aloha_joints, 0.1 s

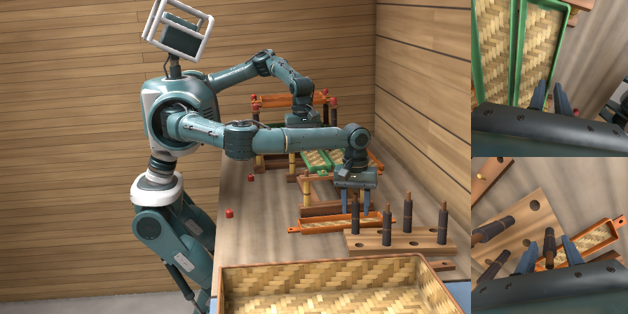R joints 90 55 -95 68 -88 85 -58, 541 -422 897, 0 0 -100, -95 33 0, 46. L joints 110 -2 -106 77 113 -79 -12, 441 -81 972, 0 0 -100, -100 -6 0, 18. Torso joints 353. Base. Camera 272 -1648 1478, -4 95 -31, 100 1 -8
[1.913, -0.036, -1.844, 1.347, 1.975, -1.386, -0.212, 0.16, 1.577, 0.956, -1.664, 1.190, -1.537, 1.492, -1.006, 0.42, 0.353, 0.000, 0.000, 0.000]

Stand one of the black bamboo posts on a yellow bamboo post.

[1.913, -0.036, -1.844, 1.346, 1.975, -1.387, -0.212, 0.16, 1.577, 0.957, -1.663, 1.190, -1.536, 1.492, -1.006, 0.05, 0.354, 0.000, 0.000, 0.000]
